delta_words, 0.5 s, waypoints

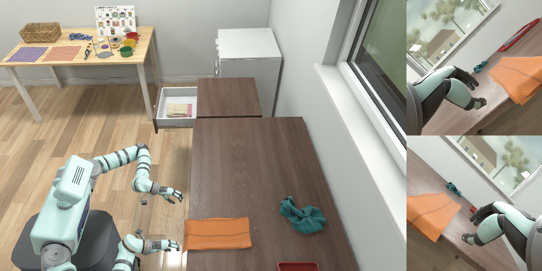R -173 1265 580, 49 86 11, 87 -50 0, 31, tips 13 18 104, 17 61 105, 3 61 105. L -172 1263 828, 50 86 -11, -87 50 1, 30, tips 12 -18 105, 18 -60 106, 3 -61 105. Base. Camera 2169, -2 70 72, 100 3 0

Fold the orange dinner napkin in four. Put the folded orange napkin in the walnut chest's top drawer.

R away 1 tipaway 0 open 1t500500500i500499500m500500500 L away 1 tipaway 0 open 1t500500500m501500499 B502472530
